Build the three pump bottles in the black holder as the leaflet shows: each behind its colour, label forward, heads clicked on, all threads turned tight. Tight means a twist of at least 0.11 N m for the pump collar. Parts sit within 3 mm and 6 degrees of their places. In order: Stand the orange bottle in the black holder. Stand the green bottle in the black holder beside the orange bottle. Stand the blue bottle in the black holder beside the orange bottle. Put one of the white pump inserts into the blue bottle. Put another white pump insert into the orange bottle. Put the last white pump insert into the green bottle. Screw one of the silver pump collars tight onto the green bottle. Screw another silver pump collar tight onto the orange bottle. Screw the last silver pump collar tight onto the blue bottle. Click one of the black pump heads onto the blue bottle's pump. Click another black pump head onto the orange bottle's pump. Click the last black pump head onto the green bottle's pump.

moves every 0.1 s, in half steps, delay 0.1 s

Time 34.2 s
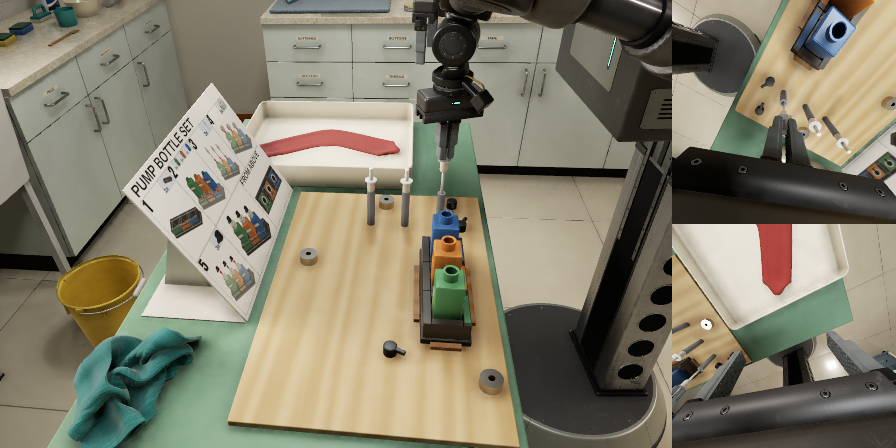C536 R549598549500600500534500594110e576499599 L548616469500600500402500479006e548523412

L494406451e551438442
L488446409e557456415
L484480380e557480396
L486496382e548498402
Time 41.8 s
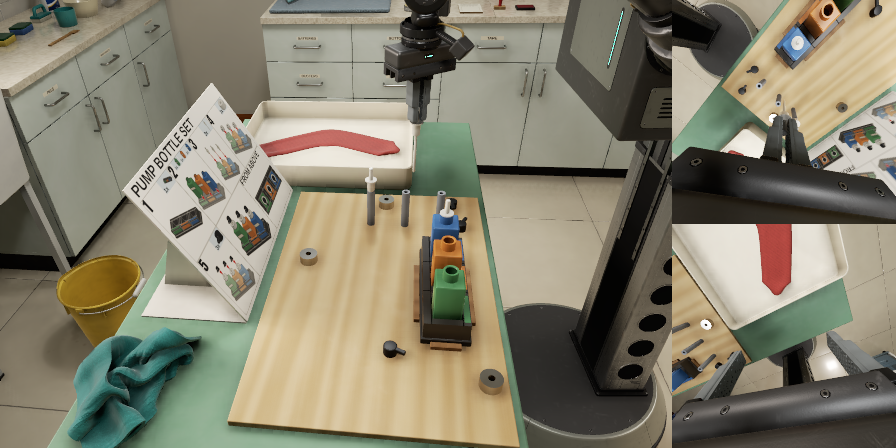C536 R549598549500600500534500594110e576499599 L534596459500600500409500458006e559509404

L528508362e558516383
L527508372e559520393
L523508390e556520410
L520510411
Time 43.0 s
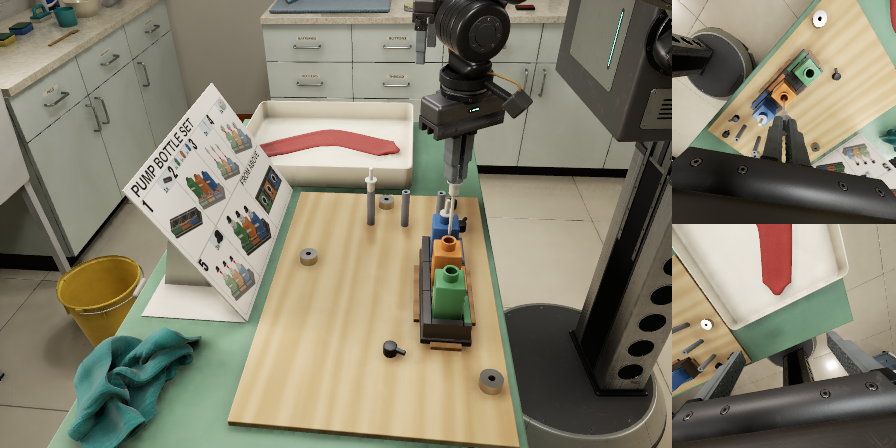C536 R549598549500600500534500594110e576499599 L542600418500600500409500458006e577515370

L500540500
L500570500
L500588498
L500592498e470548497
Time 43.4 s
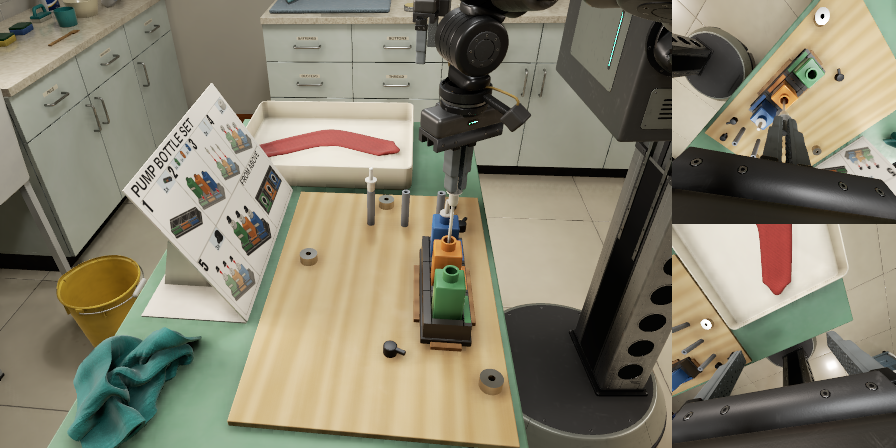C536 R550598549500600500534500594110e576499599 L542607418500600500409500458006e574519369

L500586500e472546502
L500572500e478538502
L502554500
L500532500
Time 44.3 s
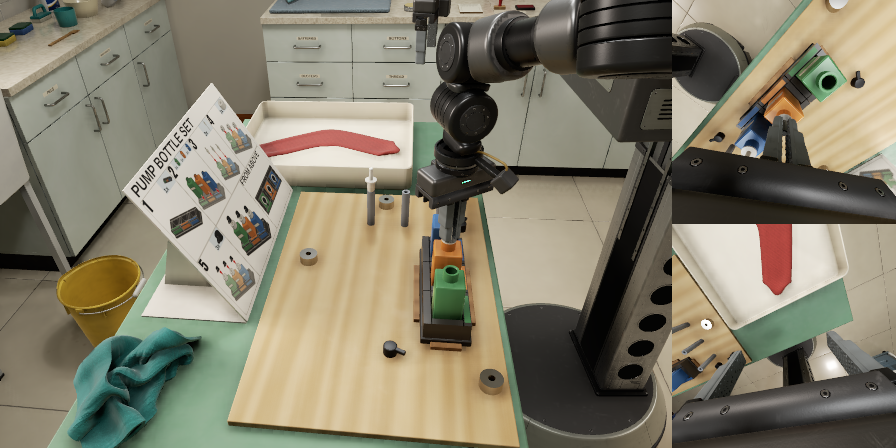C536 R549598549500600500534500594110e576499599 L542628418500600500409500458006e568531370

L500500500
hold
hold
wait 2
L500468502
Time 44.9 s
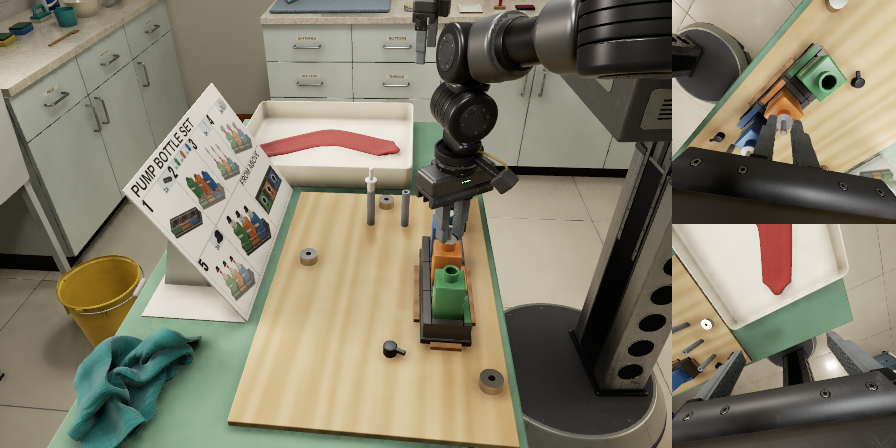C536 R549598549500600500534500594110e576499599 L542628418500600500409500458020e568531370

L497438508500498500508
L481426540500488502500
L461442579500478500500
L444470612500468500500e435468605
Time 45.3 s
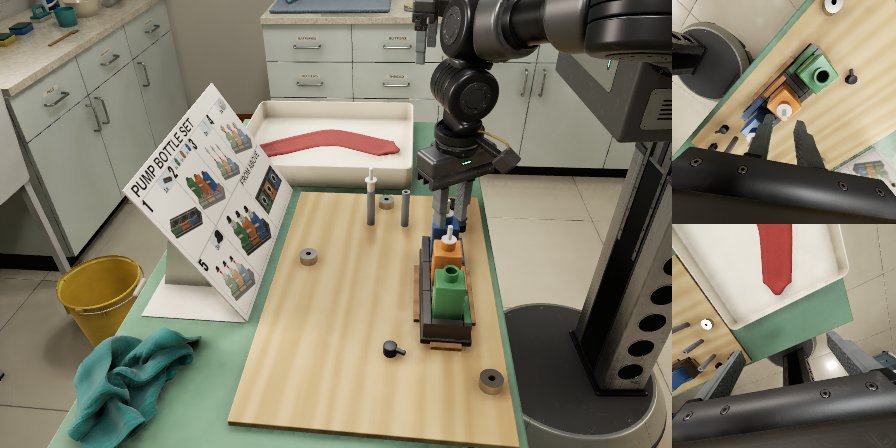C536 R550598549500600500534500594110e576499599 L541619420500600500411500455028e569526371

L435498625500464498500e426488618
L435514629500462500500e427504624
L435518629500462500500e433518629
L439516623500464502500e445520624
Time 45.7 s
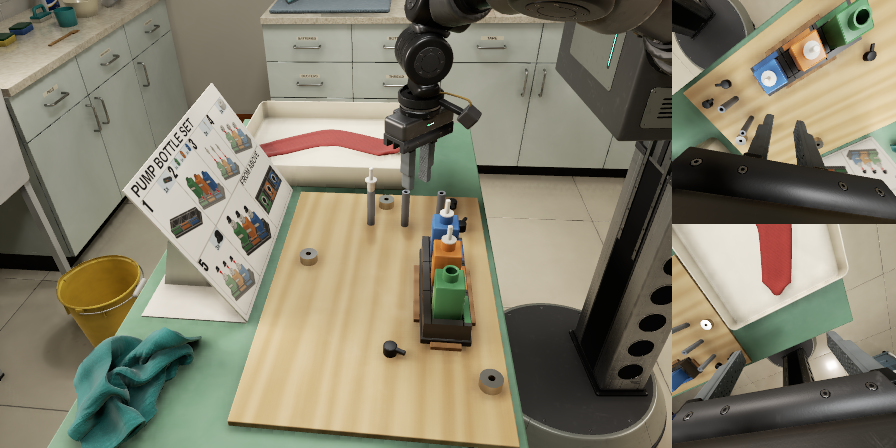C536 R549598549500600500534500594110e576499599 L529616443501600500423500436028e555522393

L442514617502466502500e456522617
L449514602502470502500
L457516581502476500500
L472520552500484500500
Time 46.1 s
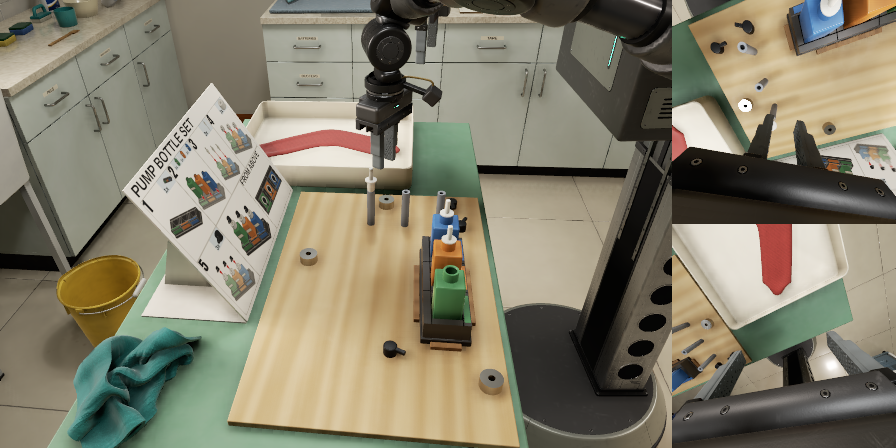C536 R549597549500600500534500594110e576499599 L518619466500600500440500420028e546526416

L484522529500490502500
L495516512
hold
hold
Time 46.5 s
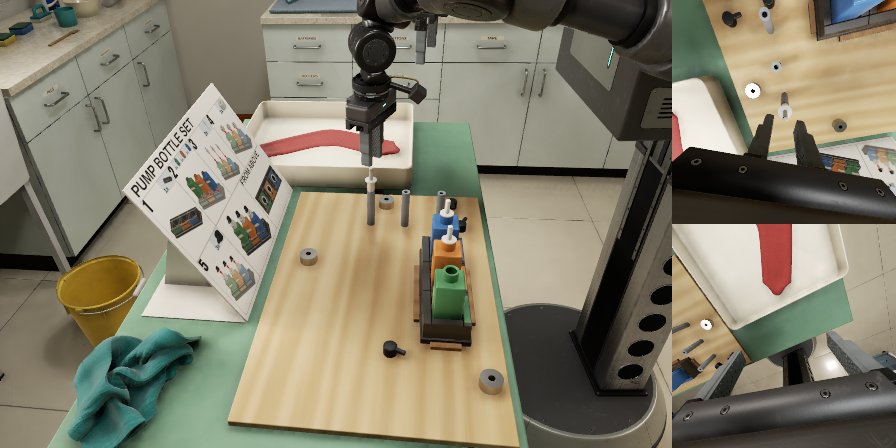C536 R549598549500600500534500594110e576499599 L514623474500600499447500415028e544531424

L500500498
hold
hold
L498522498
L498544498
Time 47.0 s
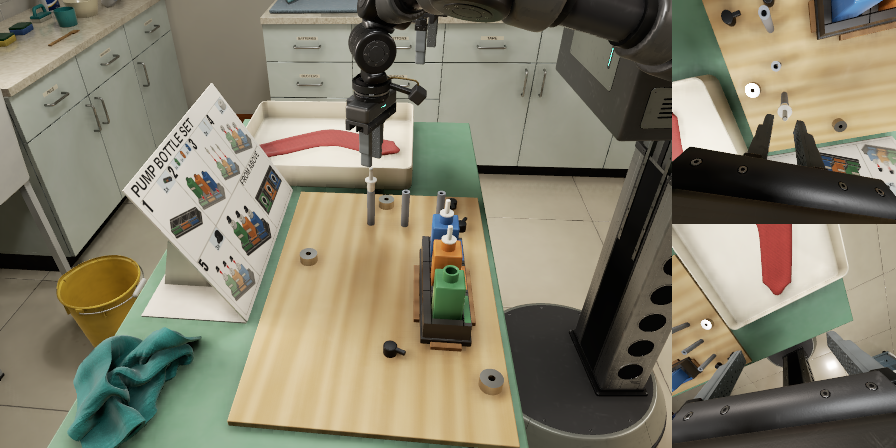C536 R549598549500600500534500594110e576499599 L514623473500600500447500415028e544531424

L498552498
L498538498
L500522500
hold
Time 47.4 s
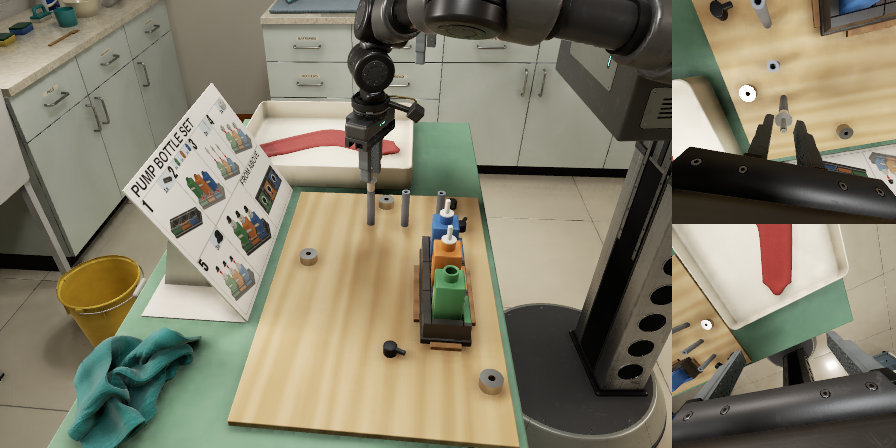C536 R549598549500600500534500594110e576499599 L514632473500600500447500415028e542536424

hold
L500498500500500500472
hold
hold
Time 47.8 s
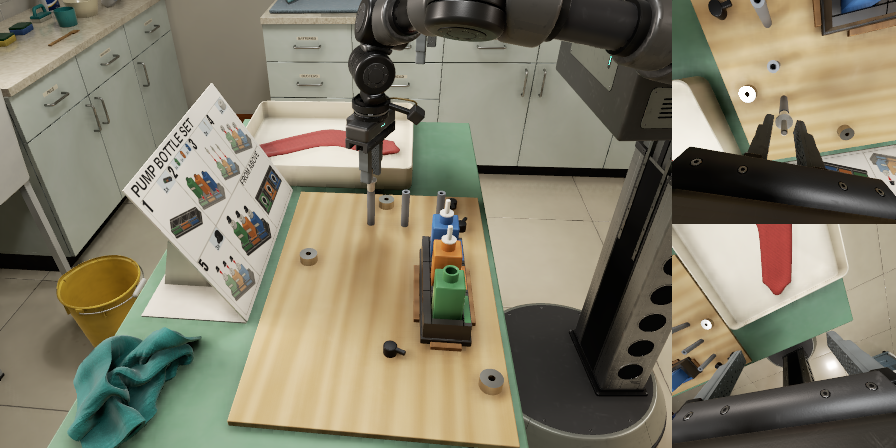C536 R550598549500600500534500594110e576499599 L514632473500600500447500415027e542537424

hold
hold
hold
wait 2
L500470500e508474499
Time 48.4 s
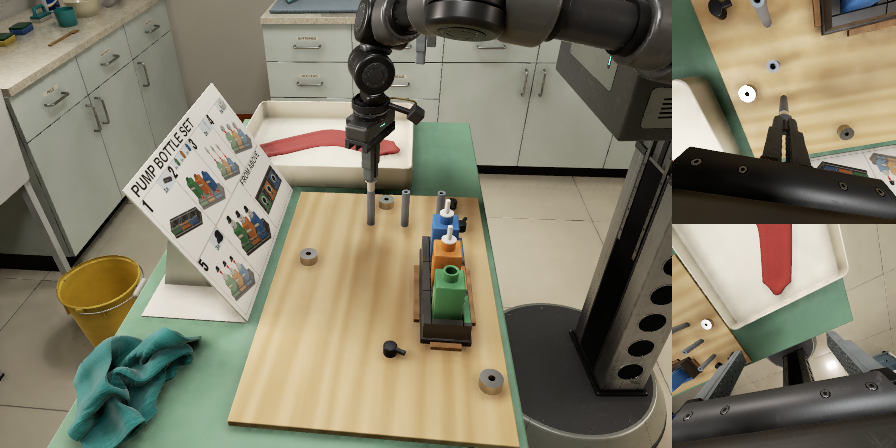C536 R549598549500600500534500594110e576499599 L514632473500600500447500415007e542537424

L500438500e514454497
L500398500e522432496
L504378498e529422494
L505364488e537414487
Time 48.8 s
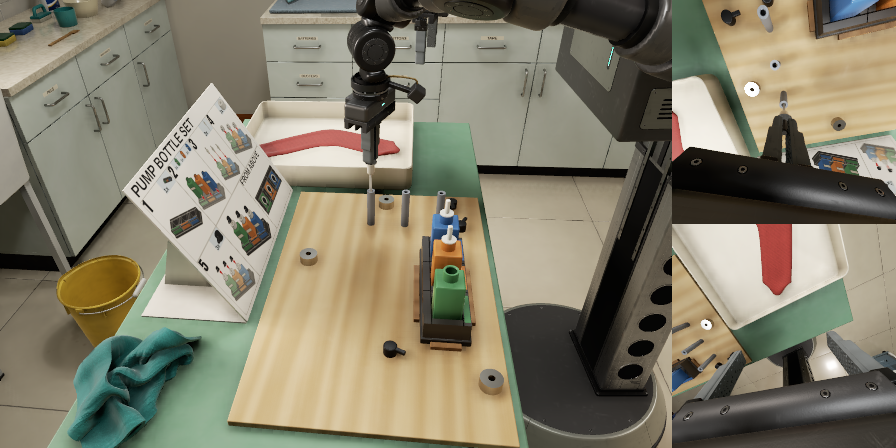C536 R549598549500600500534500594110e576499599 L514619473500600500447500415007e544530424

L510372473e544414478
L524406436e551422446
L535442401e552440410
L543476373e548468382
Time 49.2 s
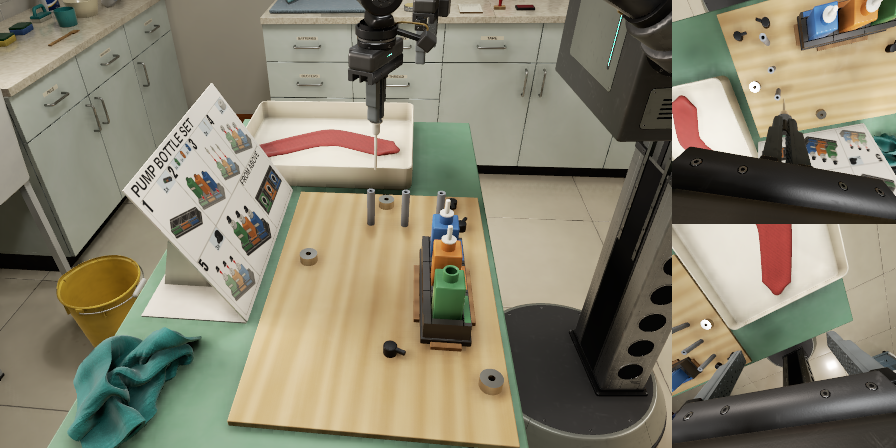C536 R549598549500600500534500594110e576499599 L517597465499600499447499415007e552513419

L545494367e545492375
L546504365500500498500e549502378
L545506369e556506382
L547506372e562510389
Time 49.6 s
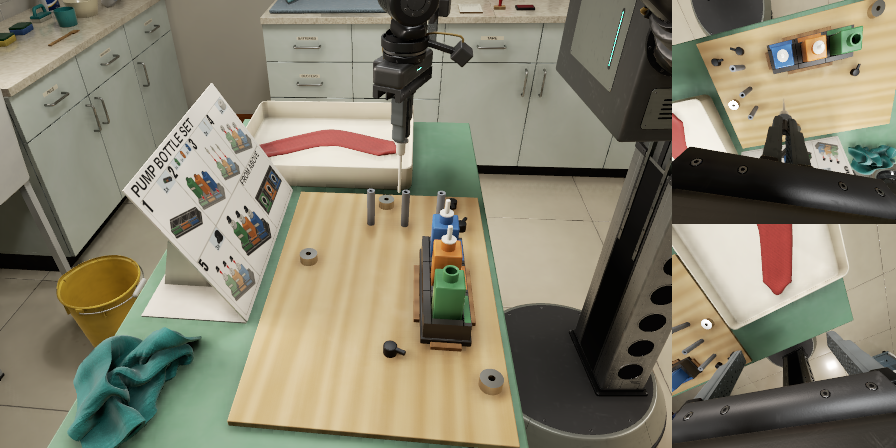C536 R549598549500600500534500594110e576499599 L525595440500600500447500415007e562510395

L547504372e567516393
L545504373e571520402
L542504379e572522412
L537506397
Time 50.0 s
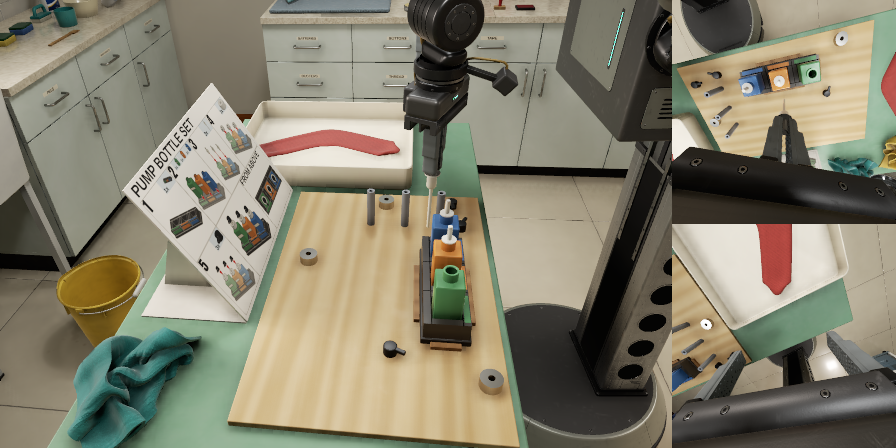C536 R550598549500600500534500594110e576499599 L534597415500600501447500415007e575513374

L529508416
L519514445
L511518469
L505514486
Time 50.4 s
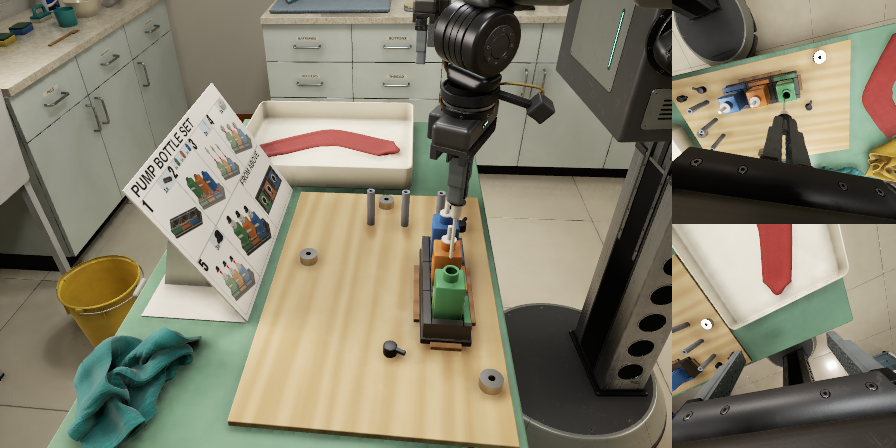C536 R550597549500600500534500594110e576499599 L540599400500600500447500415007e585518362

hold
L500502500
L500500502
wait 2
L500526502
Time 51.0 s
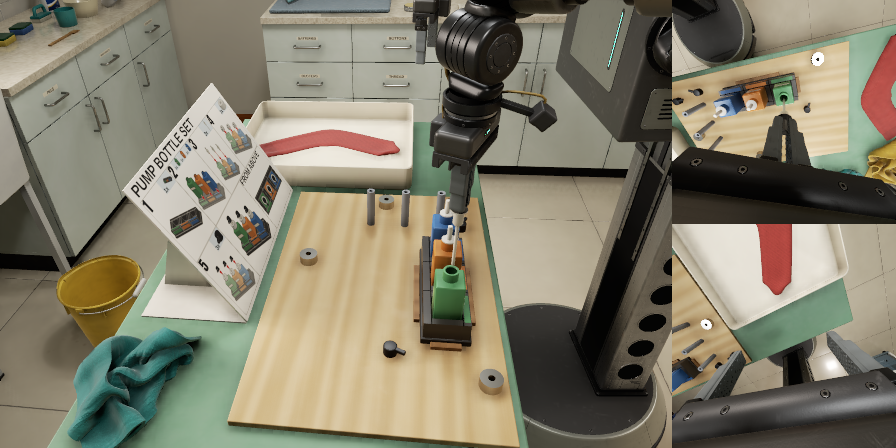C536 R550598549500600500534500594110e576499599 L540600399500600500447500415007e586519360

L500556502
L500584502e479538492
L500592500e476540494
L500590500
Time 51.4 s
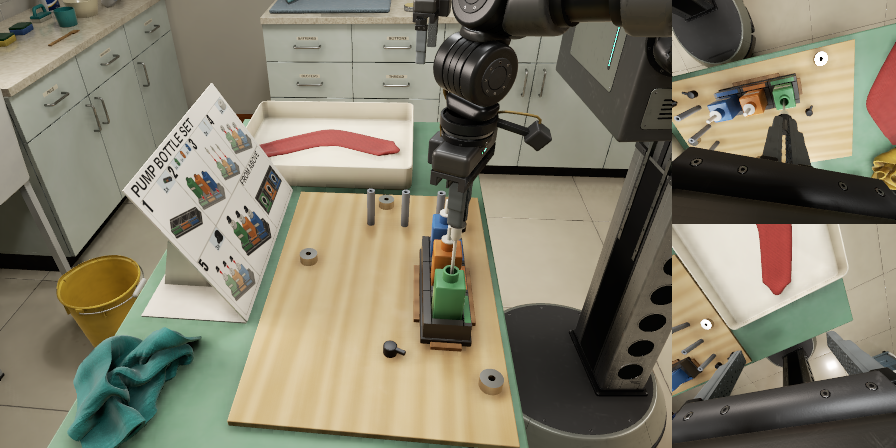C536 R550598549500600500534500594110e576499599 L540609400500600500447500415007e583523360

L502582500
L500562500e485550491
L500544500e491542491
L500522500
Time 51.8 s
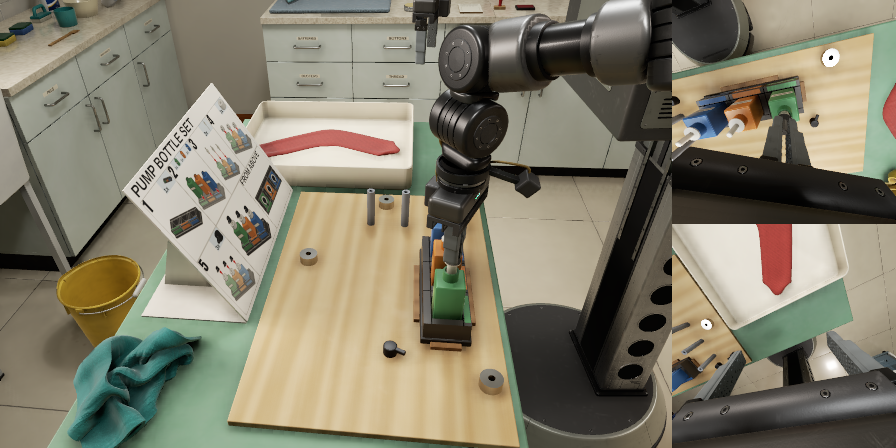C536 R549598549500600500534500594110e576499599 L540625400500600500447500415007e579532359

hold
hold
hold
hold
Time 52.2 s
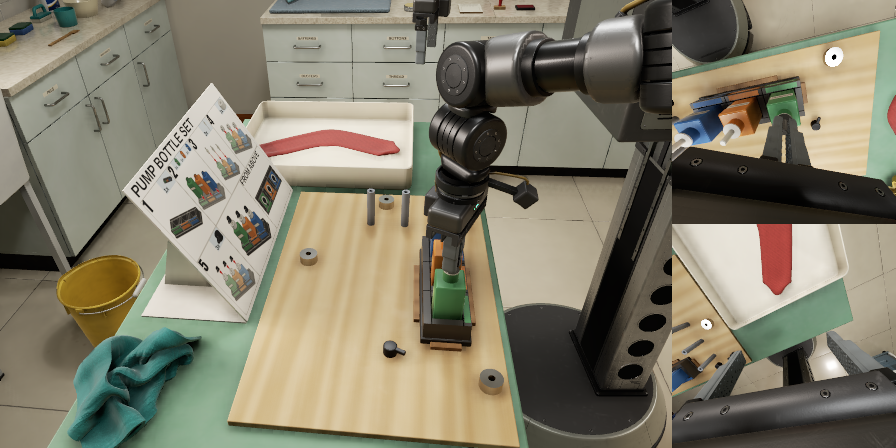C536 R550598549500600500534500594110e576499599 L540628400500600500447500415007e578535358

L500500500500500500513
hold
hold
hold
hold
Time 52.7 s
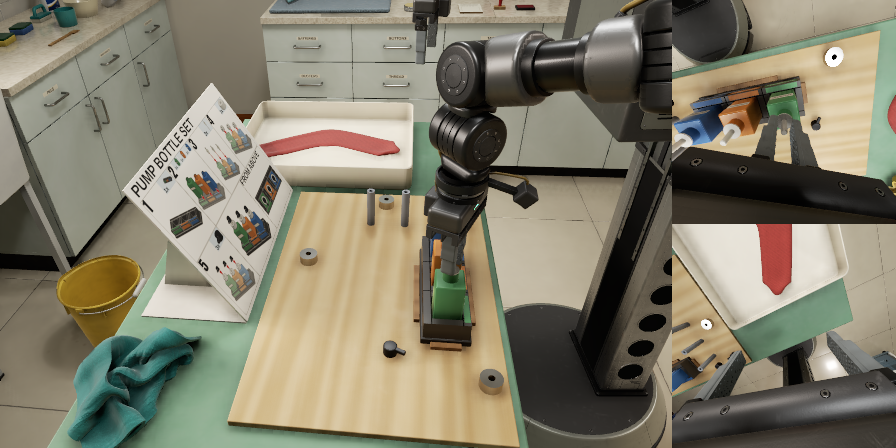C536 R549598549500600500534500594110e576499599 L540628400500600500447500415020e578535358

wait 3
L500472500
L503444494500500500534
L510424473500492500500
L525428446500484500500
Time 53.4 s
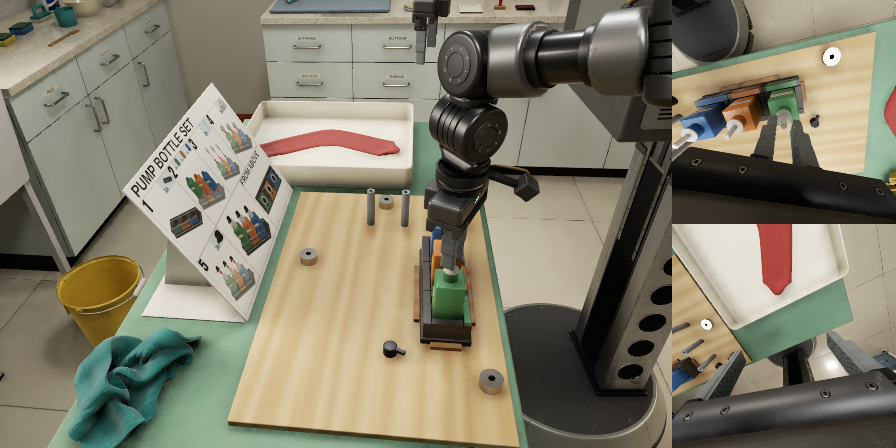C536 R549598549500600500534500594110e576499599 L540623399500600500447500415025e579533358

L535472417500476500500
L541526401500474500500e573540446
L539574399500474498500
L531594414500476500500
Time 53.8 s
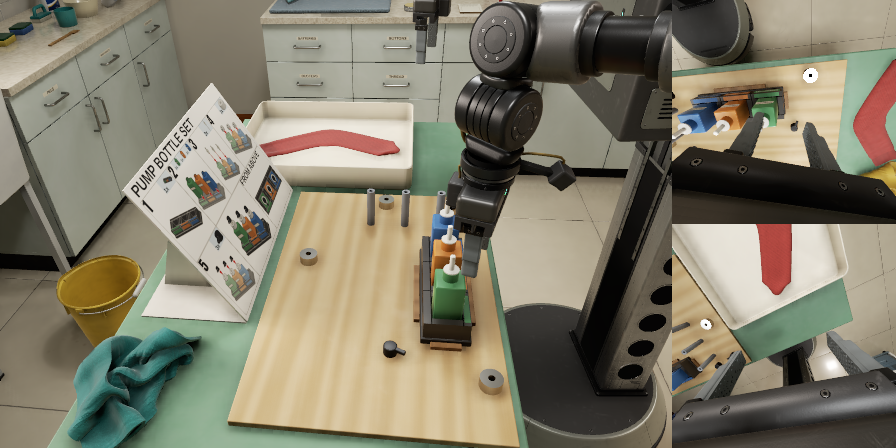C536 R550598549500600500534500594110e576499599 L546617386500600500459500409054e593535349

L525606438498482500500
L520606458498488500500
L512596475498494500500e501552492
L505582484e499548494
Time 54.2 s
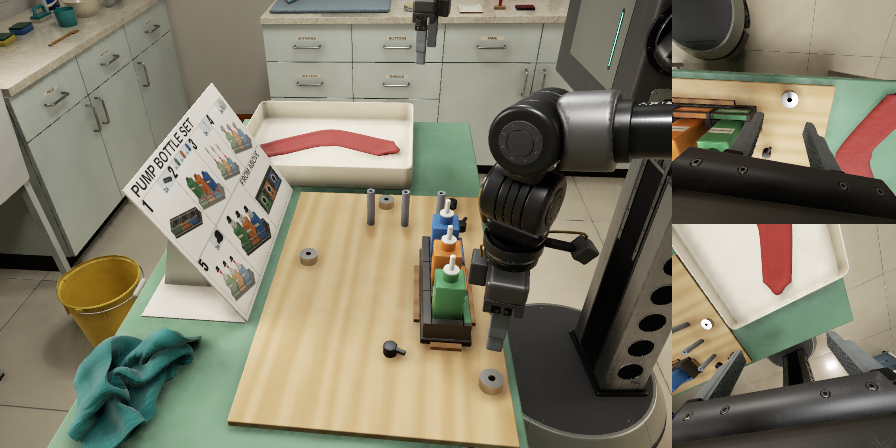C536 R550598549500600500534500594110e576499599 L551636372500600500470500405054e600547343

L503560494500498502500e500538496
L500540498e500526498
L500518500
hold
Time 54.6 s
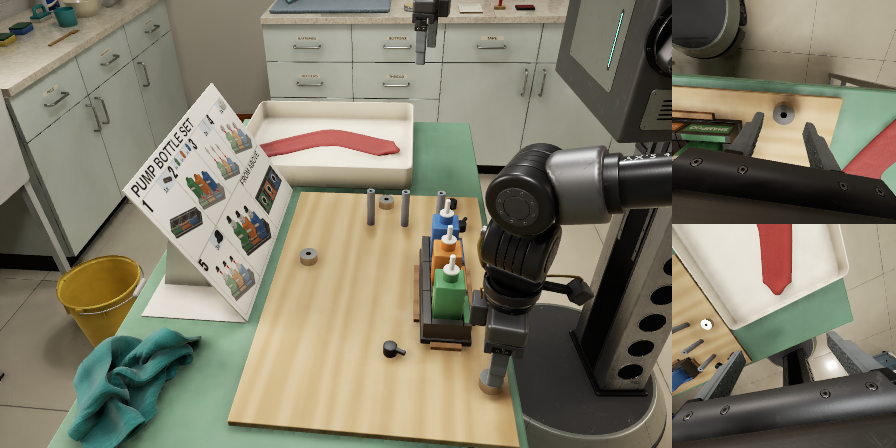C536 R549598549500600500534500594110e576499599 L552650370500600500472500404054e599555343

hold
hold
hold
L500522500
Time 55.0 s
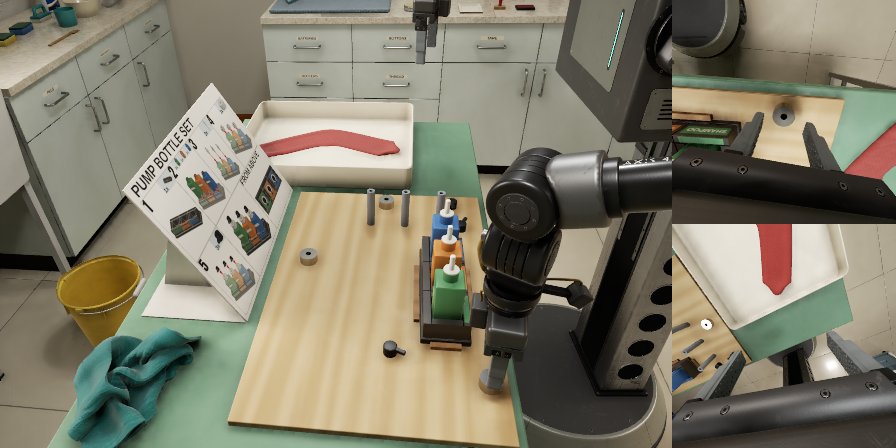C536 R549598549500600500534500594110e576499599 L552650370500600500472500404054e599555343

L500542502e488522503
L500550502e490532501
L498538502e494528499
L498522500
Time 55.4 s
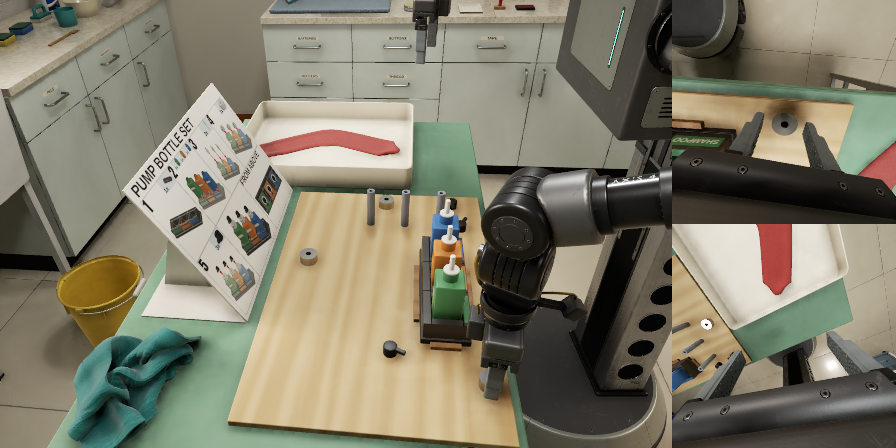C536 R549598549500600500534500594110e576498599 L552657370500600500472500404054e598558343

L500506500
hold
L502500500500500500477
hold
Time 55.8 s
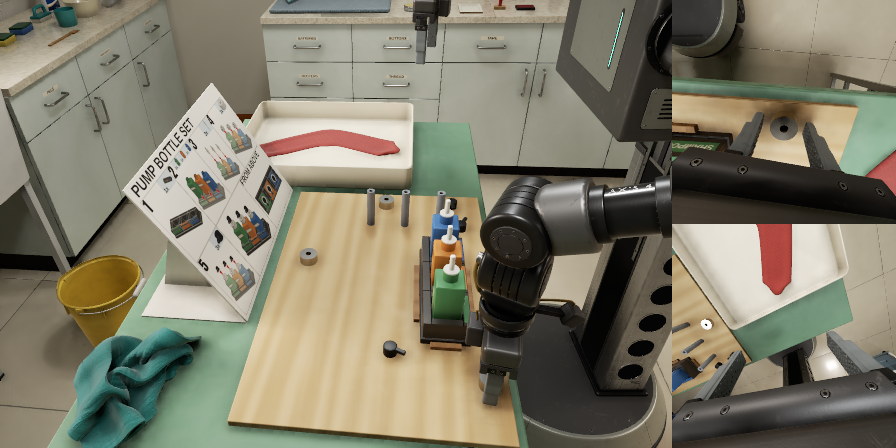C536 R550598549500600500534500594110e576499599 L552659370500600500472500404054e598561343

hold
hold
hold
hold
L500500500500500500496
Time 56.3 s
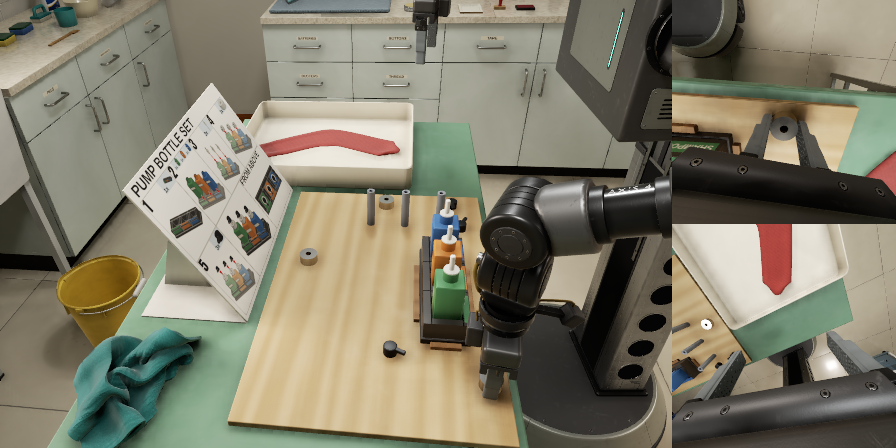C536 R549598549500600500534500594110e576499599 L552659370500600500472500404033e598561343

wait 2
L500468502
L497432506500498500500
L493392515500492500500
L492374527500486498500e498452504
